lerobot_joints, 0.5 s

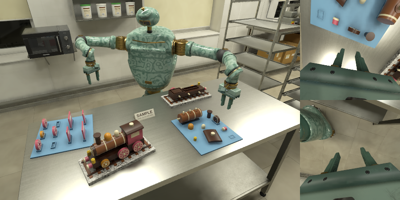R joints 118 72 -106 123 -119 106 -55, 418 -331 118, 0 0 -100, 95 -32 0, 63. L joints 99 75 -86 72 126 -112 -6, 486 578 110, 0 0 -100, -65 -76 0, 34. Torso joints 253. Base. Camera 1505 450 719, -81 -26 -52, -30 95 -1
{"right_j1.pos": 117.8, "right_j2.pos": 72.4, "right_j3.pos": -105.7, "right_j4.pos": 122.6, "right_j5.pos": -119.2, "right_j6.pos": 105.9, "right_j7.pos": -55.4, "right_grip.pos": 58, "left_j1.pos": 99.3, "left_j2.pos": 75.1, "left_j3.pos": -85.9, "left_j4.pos": 72.4, "left_j5.pos": 125.6, "left_j6.pos": -112.3, "left_j7.pos": -6.4, "left_grip.pos": 31, "t1.pos": 253.4, "forward.pos": 0.0, "left.pos": 0.0, "turn_left.pos": 0.0}

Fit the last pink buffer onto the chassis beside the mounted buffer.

{"right_j1.pos": 117.9, "right_j2.pos": 72.3, "right_j3.pos": -105.7, "right_j4.pos": 122.6, "right_j5.pos": -119.2, "right_j6.pos": 106.0, "right_j7.pos": -55.3, "right_grip.pos": 58, "left_j1.pos": 99.3, "left_j2.pos": 75.2, "left_j3.pos": -85.9, "left_j4.pos": 72.5, "left_j5.pos": 125.5, "left_j6.pos": -112.1, "left_j7.pos": -6.5, "left_grip.pos": 31, "t1.pos": 253.5, "forward.pos": 19.2, "left.pos": -0.6, "turn_left.pos": -8.5}
